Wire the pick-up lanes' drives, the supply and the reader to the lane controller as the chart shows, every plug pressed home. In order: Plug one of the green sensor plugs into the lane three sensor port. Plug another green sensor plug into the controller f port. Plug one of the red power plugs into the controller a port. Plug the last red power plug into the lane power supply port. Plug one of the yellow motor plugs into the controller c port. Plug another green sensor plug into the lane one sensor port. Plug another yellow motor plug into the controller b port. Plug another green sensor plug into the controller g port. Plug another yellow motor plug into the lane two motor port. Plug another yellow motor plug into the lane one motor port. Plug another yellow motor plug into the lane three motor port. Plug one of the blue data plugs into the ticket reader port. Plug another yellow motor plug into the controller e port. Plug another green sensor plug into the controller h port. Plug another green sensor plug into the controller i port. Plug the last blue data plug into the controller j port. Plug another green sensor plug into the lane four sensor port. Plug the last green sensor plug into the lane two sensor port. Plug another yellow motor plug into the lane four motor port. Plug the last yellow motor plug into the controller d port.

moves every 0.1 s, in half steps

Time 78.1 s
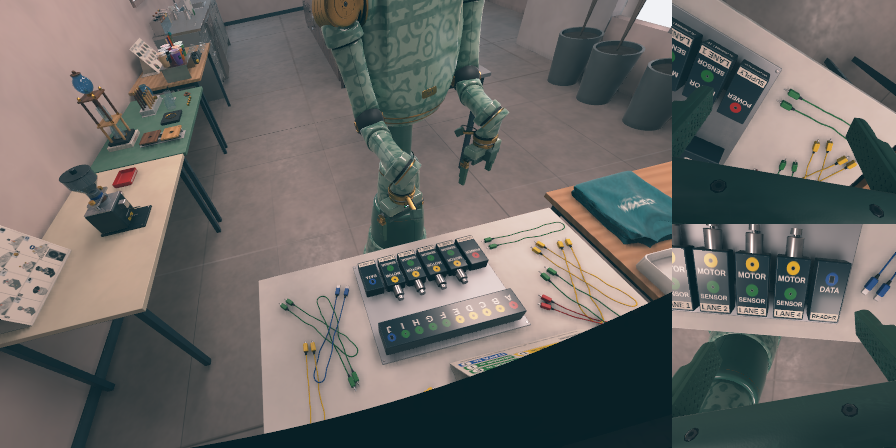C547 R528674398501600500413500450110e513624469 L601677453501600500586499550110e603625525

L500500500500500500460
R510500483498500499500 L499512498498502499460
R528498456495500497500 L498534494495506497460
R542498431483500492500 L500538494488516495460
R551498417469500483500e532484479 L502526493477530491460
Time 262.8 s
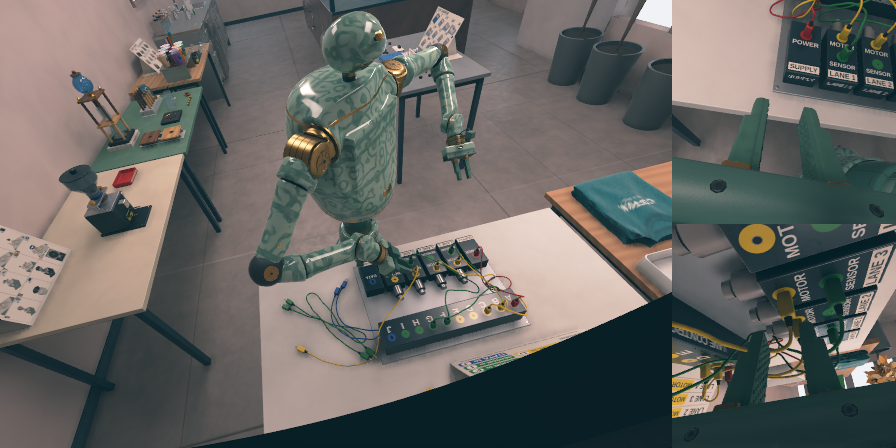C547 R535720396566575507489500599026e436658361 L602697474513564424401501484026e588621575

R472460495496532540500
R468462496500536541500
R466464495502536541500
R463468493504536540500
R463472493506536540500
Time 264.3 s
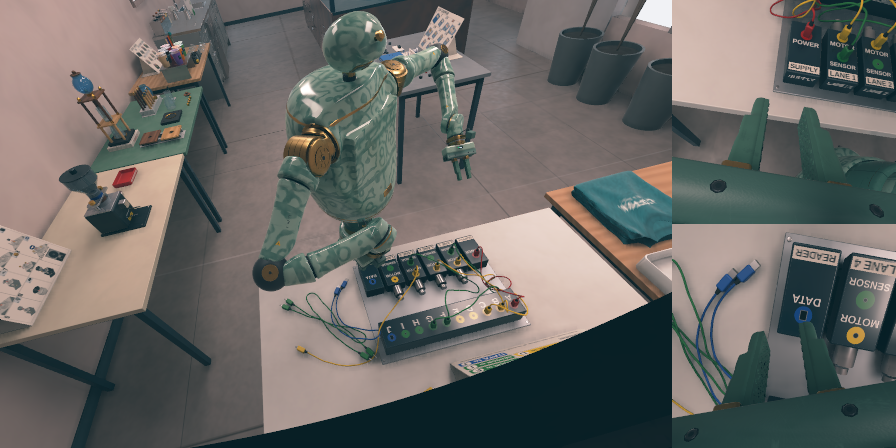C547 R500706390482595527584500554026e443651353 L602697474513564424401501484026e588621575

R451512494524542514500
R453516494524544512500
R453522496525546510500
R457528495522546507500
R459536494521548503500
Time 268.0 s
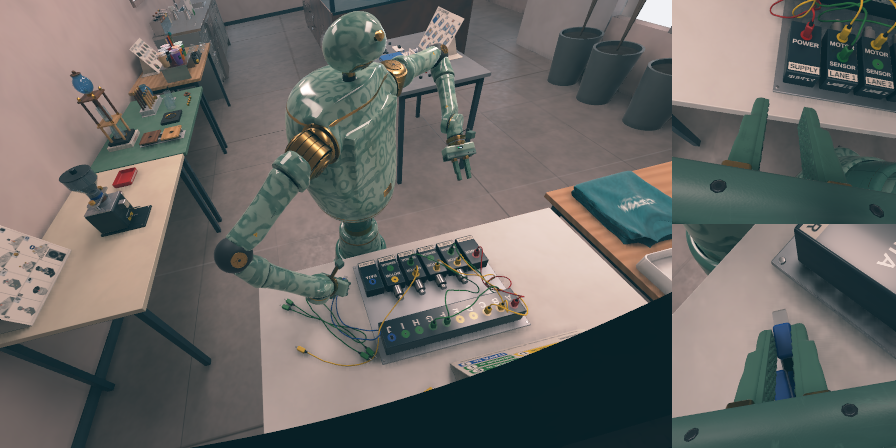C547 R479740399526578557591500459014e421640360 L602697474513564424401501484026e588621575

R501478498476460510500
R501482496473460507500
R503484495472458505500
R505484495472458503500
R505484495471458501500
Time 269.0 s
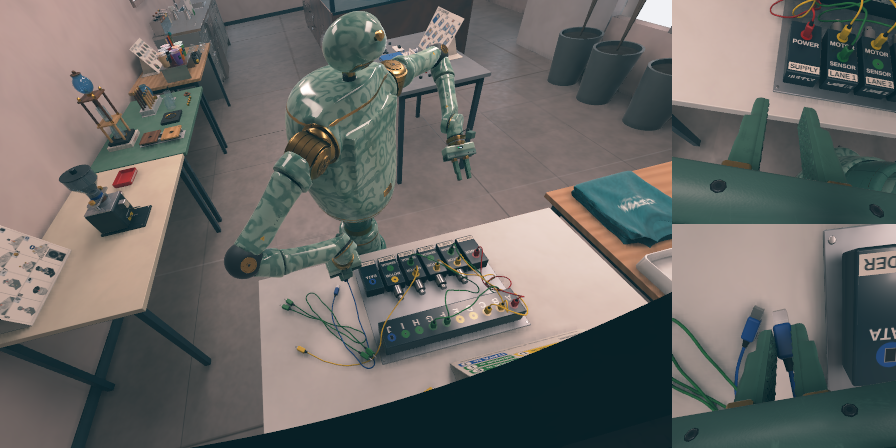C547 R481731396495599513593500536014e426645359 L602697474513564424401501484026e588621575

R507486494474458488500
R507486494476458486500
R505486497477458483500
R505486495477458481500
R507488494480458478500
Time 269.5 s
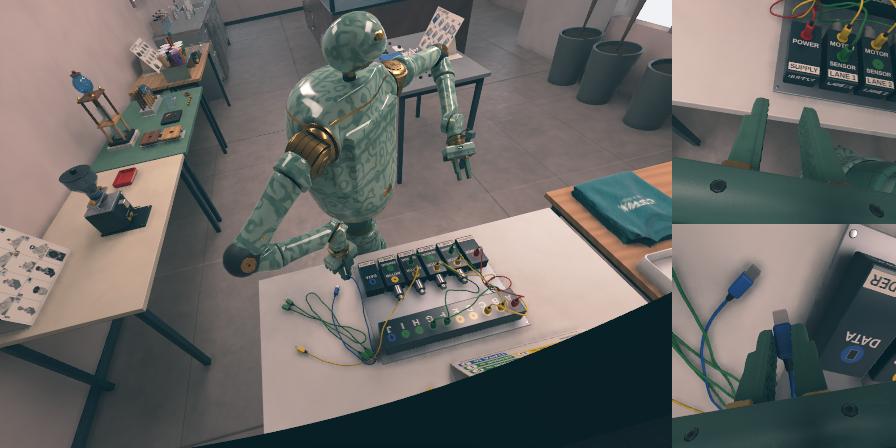C547 R483727394510599489571501570014e424645361 L602697474513564424401501484026e588621575

R509488494482458478500
R509486494483460475500
R509486494485458475500
R509486494489458474500
R511486493491458471500
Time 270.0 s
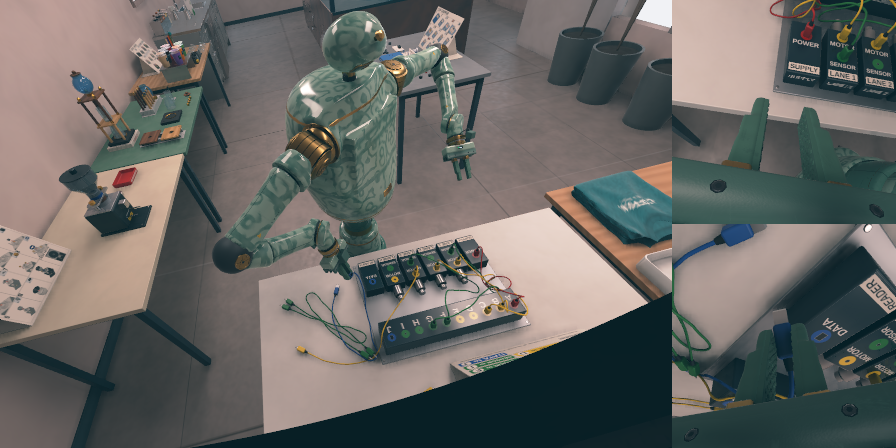C547 R485724393538591484538500593014e422635357 L602697474513564424401501484026e588621575

R511486493492458471500
R511486493494458470500
R513486495497460472500
R513486495499460471500
R515490494501460473500
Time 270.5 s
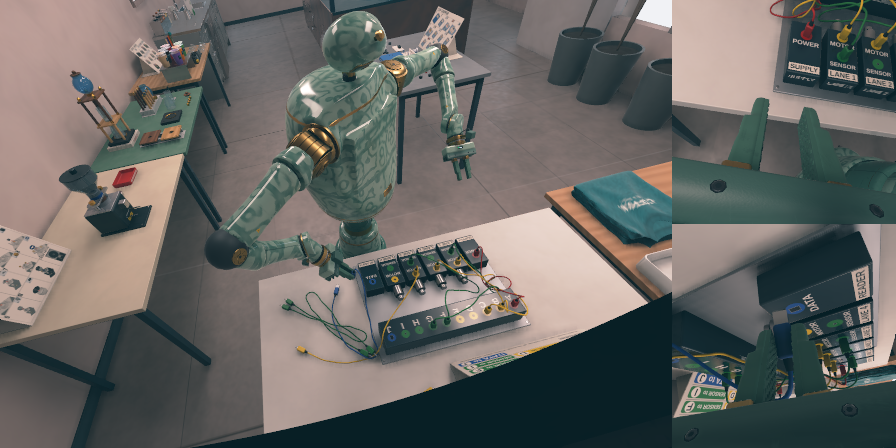C547 R489720391564577500500500600014e425624352 L602697474513564424401501484026e588621575

R517494495502462475500
R518506497502476483500
R516516500502488491500
R511512501501494496500
hold
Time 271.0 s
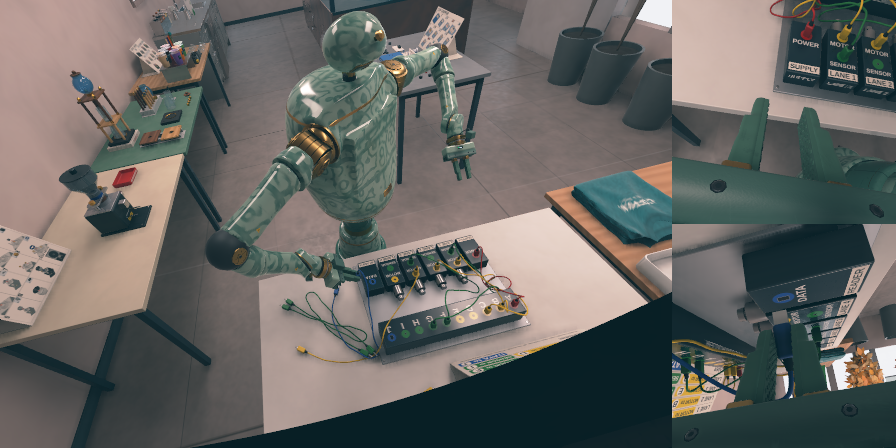C547 R493722390572567515479500598014e425625352 L602697474513564424401501484026e588621575

hold
hold
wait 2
R524502506499500498500
R549508512
R553516513
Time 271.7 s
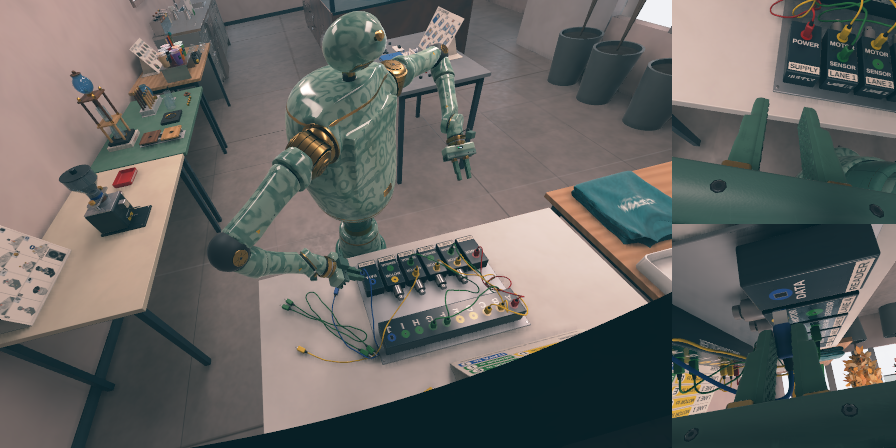C547 R498723392573567515479500598014e424629354 L602697474513564424401501484026e588621575

R544522511
R527528507499500498500
R509528504
R502516499500500500500
hold
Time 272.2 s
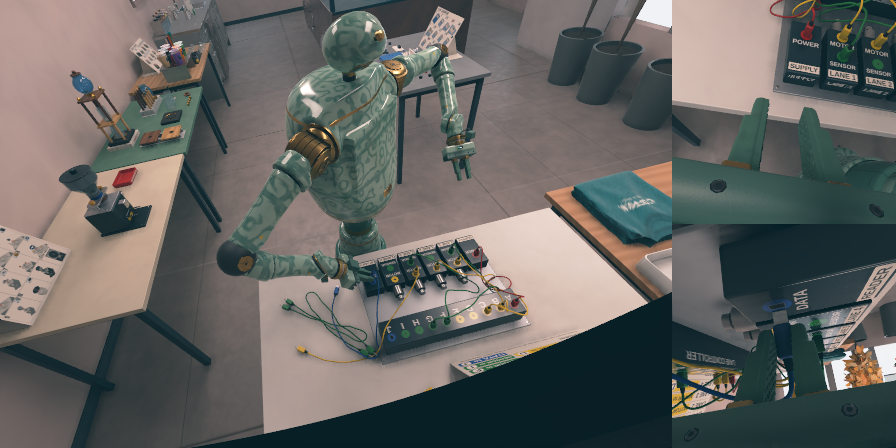C547 R505729393573566516479500598014e424639358 L602697474513564424401501484026e588621575

hold
hold
R498502501
R500506500
R500510500
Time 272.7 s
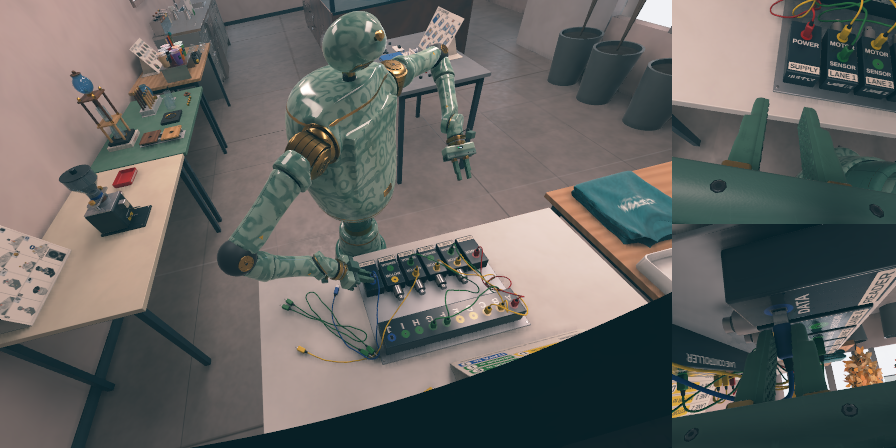C547 R505730393573566516479500598014e424640358 L602697474513564424401501484026e588621575

R500510500
R498508501
R498510501
R498512501
R498512501
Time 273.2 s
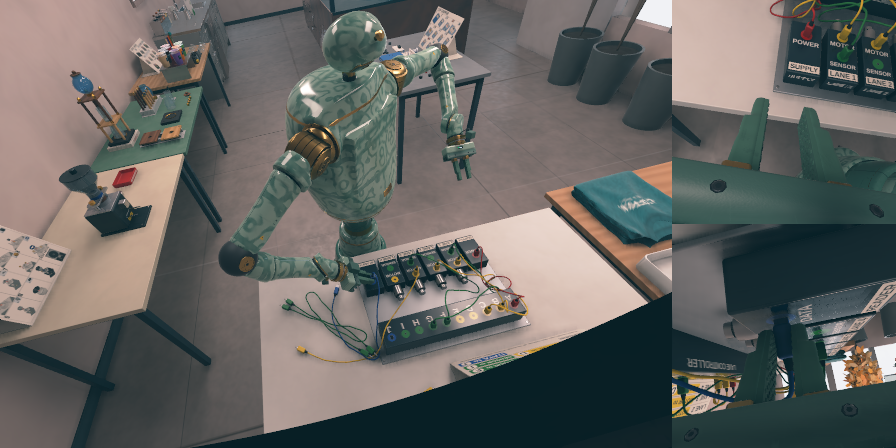C547 R505732393574566515479501598014e423642359 L602697474513564424401501484026e588621575

R498514501
R498514501
R498512501
R498512501
R498516501
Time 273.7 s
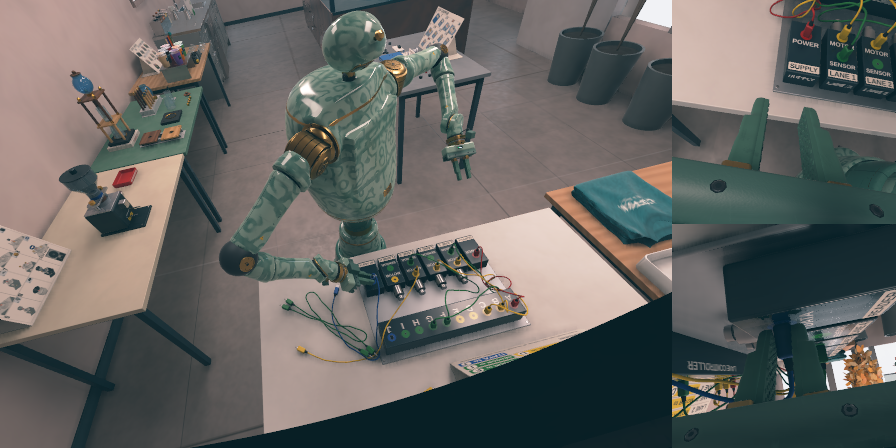C547 R505733393574565515479501598014e423643360 L602697474513564424401501484026e588621575

R500500500500500500500
R500500500501500502500
hold
hold
hold
hold
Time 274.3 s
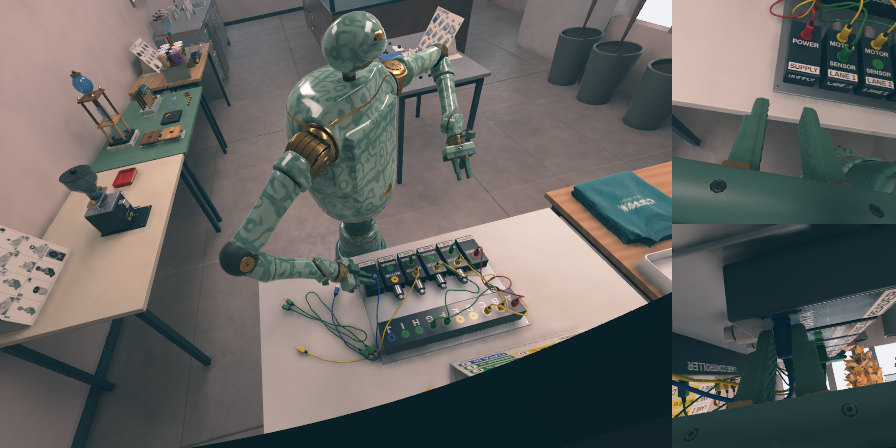C547 R505733393574565515479501598014e423643360 L602697474513564424401501484026e588621575

R500500500501500502514
R500500500501500502512
R498498501
R480478495
R458452490
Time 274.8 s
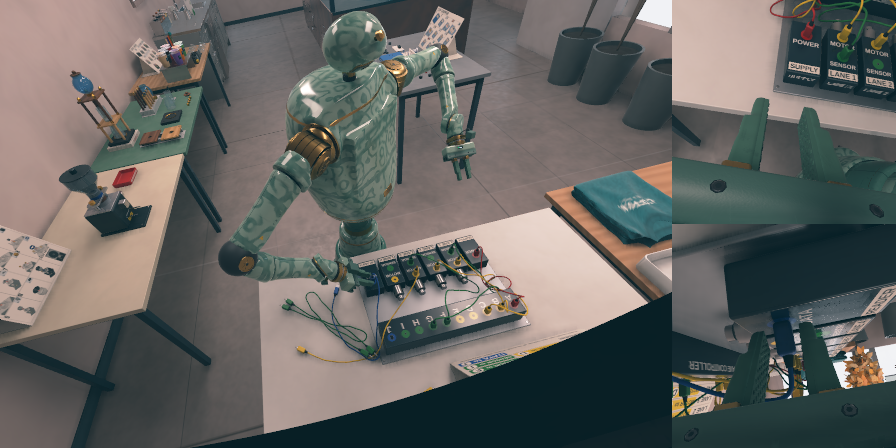C547 R503732393573566515479500598026e423640358 L602697474513564424401501484026e588621575

R461446485499502511500
R473452482496506524500
R478460479492508533500
R474466472492510539500
R470470462493512545500
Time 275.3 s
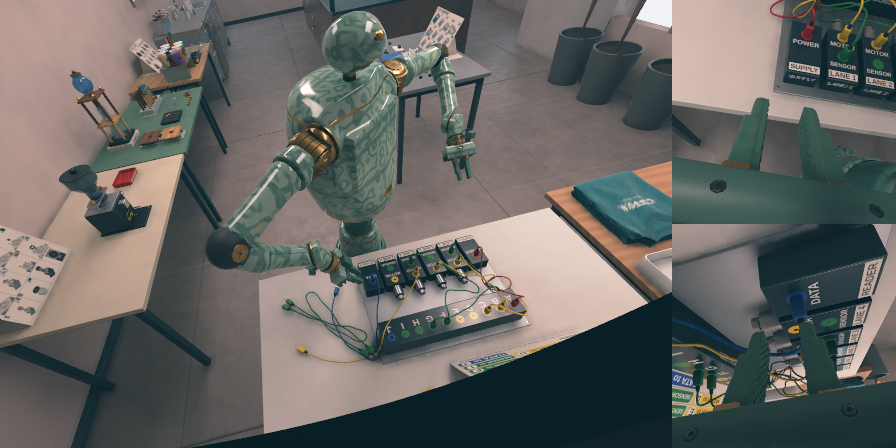C547 R494719387556582508485501599026e428620350 L602697474513564424401501484026e588621575

R464476458494512549500
R462480456495512551500
R459484453497514552500
R458486451498516554500
R458490451497516552500
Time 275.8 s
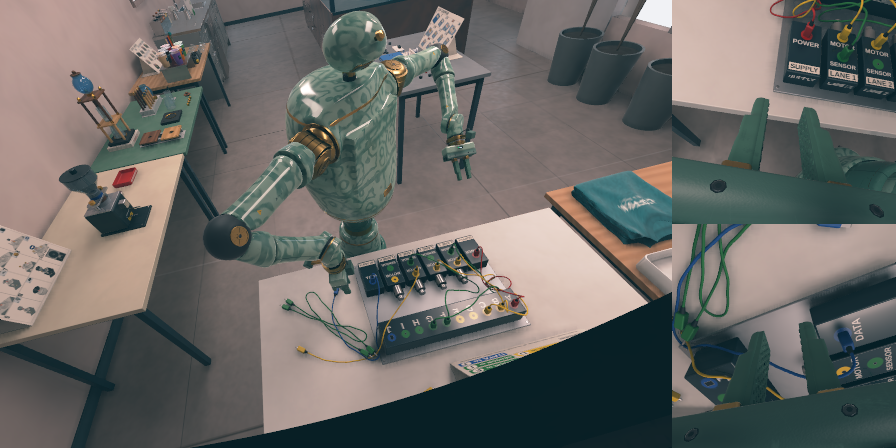C547 R484714375512599500497500600026e434608346 L602697474513564424401501484026e588621575

R456494449499518552500
R455496446503520551500
R454498442503520551500
R449504439505522550500
R444510436506522548500
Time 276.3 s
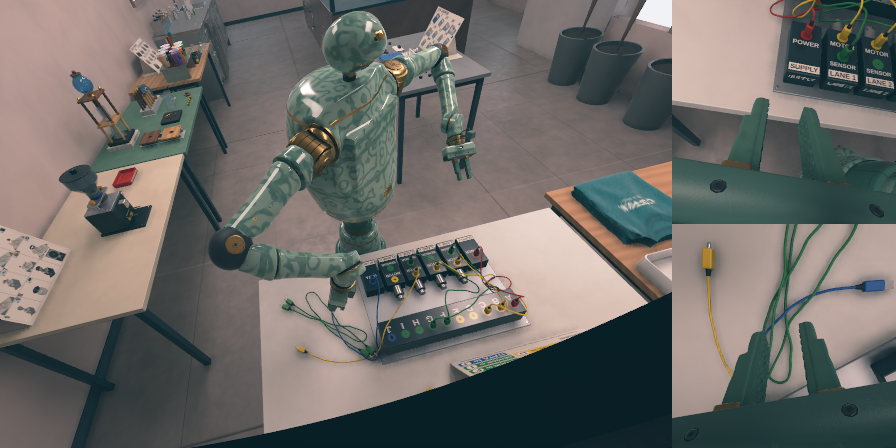C547 R473713361470595504513500599026e430622349 L602697474513564424401501484026e588621575

R443526430508524546500
R440542427509526543500
R441562431509526535500
R447576439505524526500
R457578464502518516500
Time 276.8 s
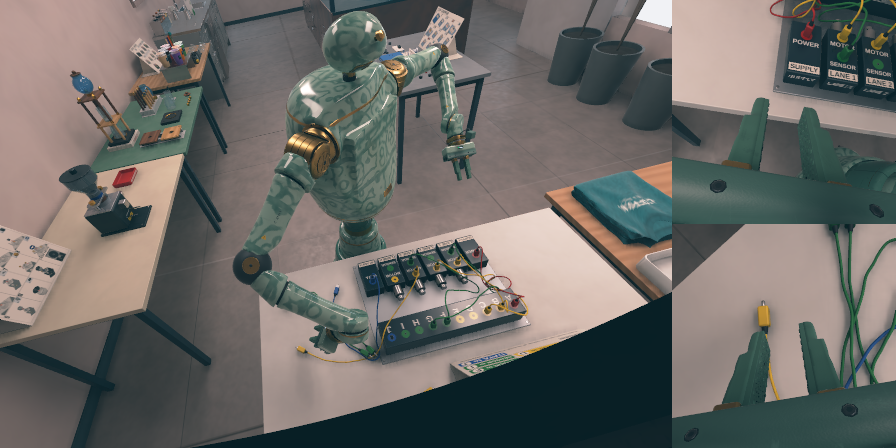C547 R456726341440576526538499593026e434647355 L602697474513564424401501484026e588621575

R469572485498512509500e520566530
R483546496497508503500
R492518500
hold
hold
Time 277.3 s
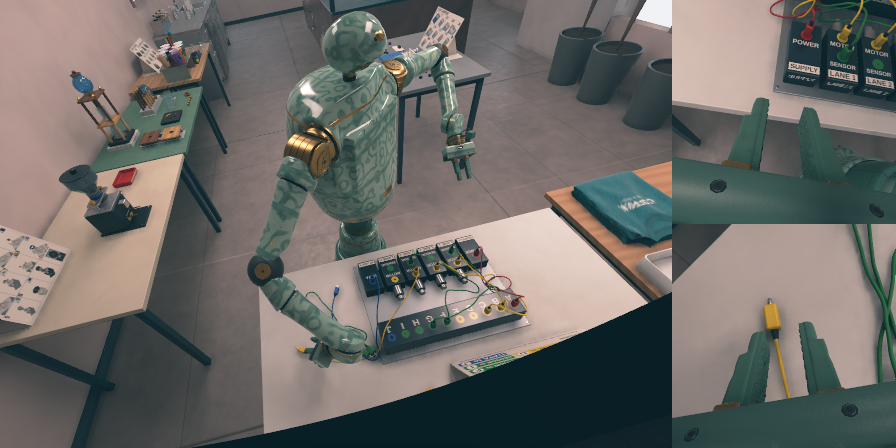C547 R452736339439574530544500590026e437656359 L602697474513564424401501484026e588621575

R483514496
R466528495
R463534501
R470532504
R477530506
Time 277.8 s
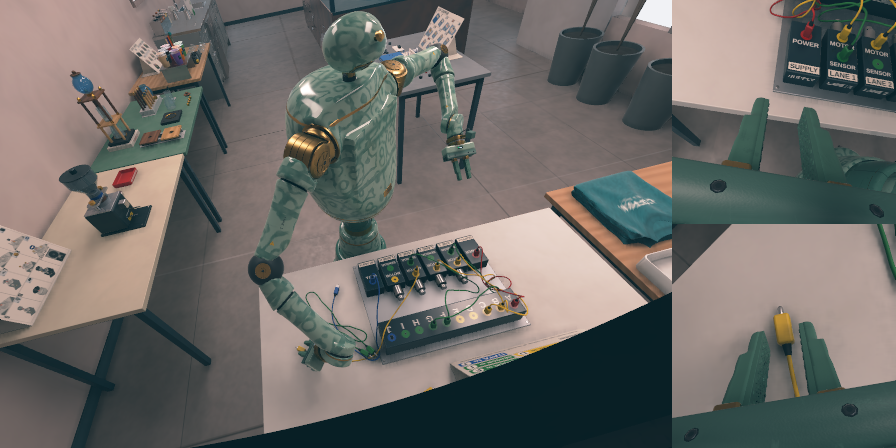C547 R445743339439574530544500590026e436658361 L602697474513564424401501484026e588621575

R485524506
R492512502
hold
hold
R500500500498498501474
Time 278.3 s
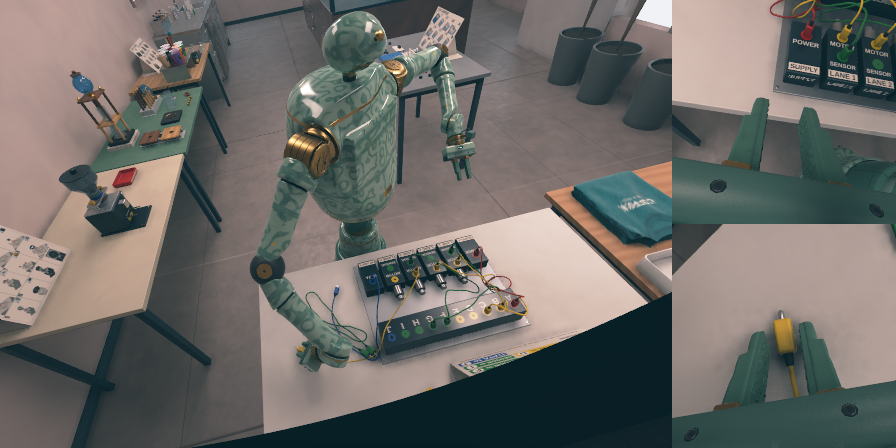C547 R443747340439574529544500590026e436660362 L602697474513564424401501484026e588621575

hold
R498500501500500500500
hold
R501498502
hold
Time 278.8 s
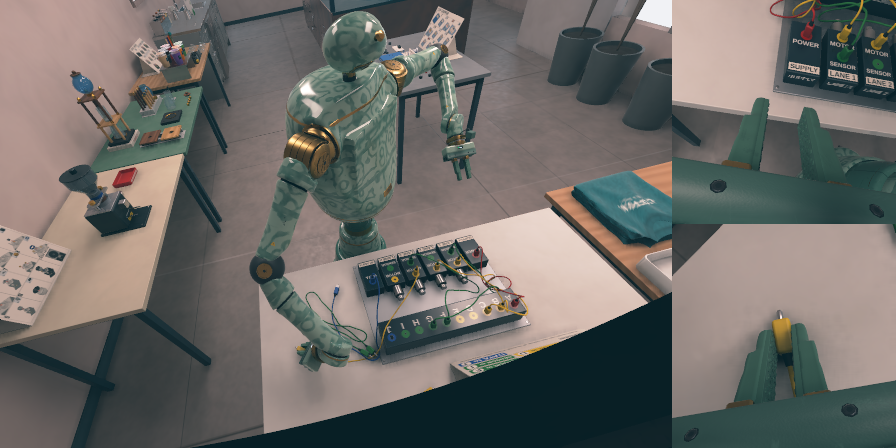C547 R442747340439574529543501590014e436660363 L602697474513564424401501484026e588621575

R500500500
hold
hold
R504460501499502498500
R513420503499506498500
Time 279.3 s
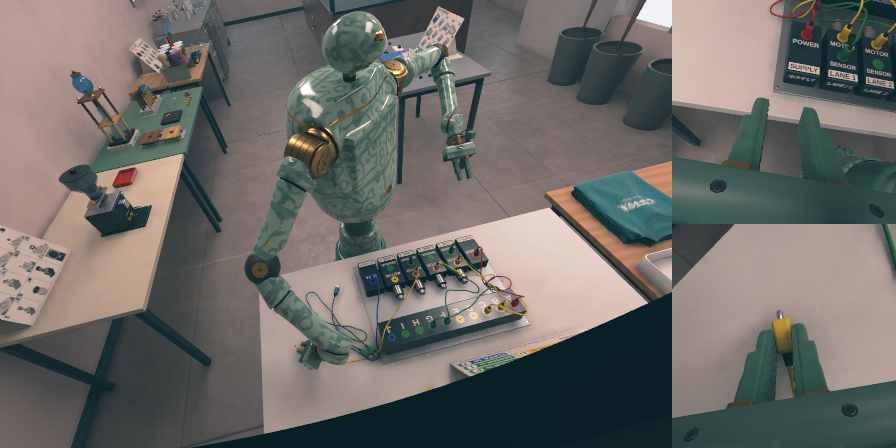C547 R443741340440575528544501590014e434657361 L602697474513564424401501484026e588621575

R533402508499514498500
R553396513499520496500
R568398515498522494500
R577402517496524491500
R580406521493526487500
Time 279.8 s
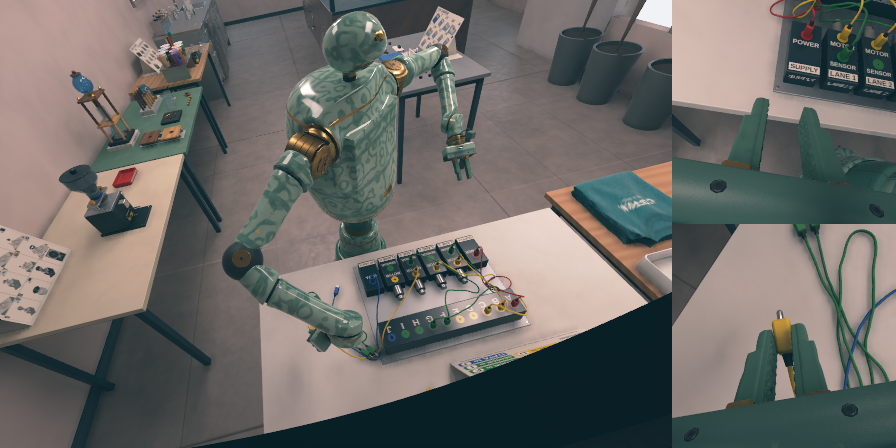C547 R460714344451580535560502580014e430636352 L602697474513564424401501484026e588621575

R584410521490526486500
R595422523487526483500
R608438526482528480500
R617462527477528477500
R621482528473528474500
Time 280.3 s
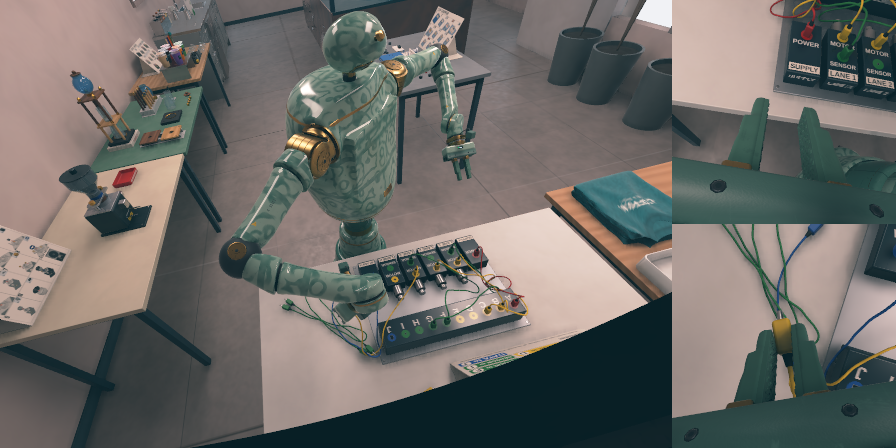C547 R489697351475592529578502563014e433628348 L602697474513564424401501484026e588621575

R625492527466528474500
R622498526464528474500
R623500528460528475500e562584509
R619500527457526476500e575582511
R616504526455524477500e591578516
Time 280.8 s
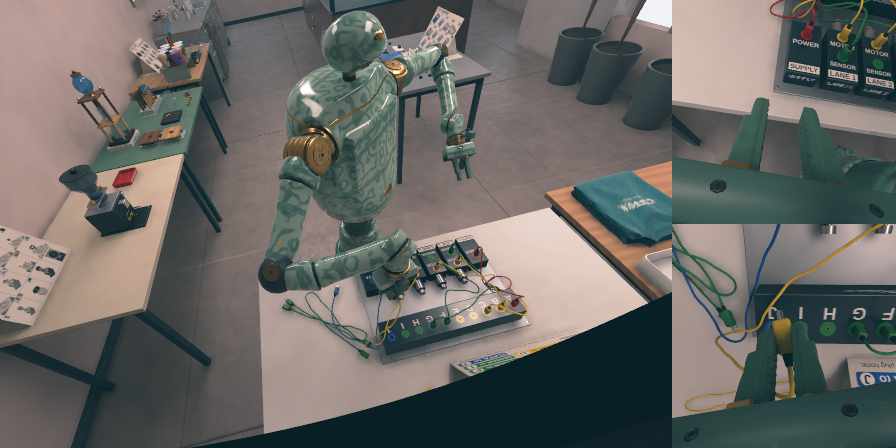C547 R521697357499600496592502540014e448649350 L602697474513564424401501484026e588621575

R612510525455522479500e599572522
R610516525452522482500e608570532
R609524523450522482500e613570547
R605534522450520484500e607564563
R602542525449518486500e605556572
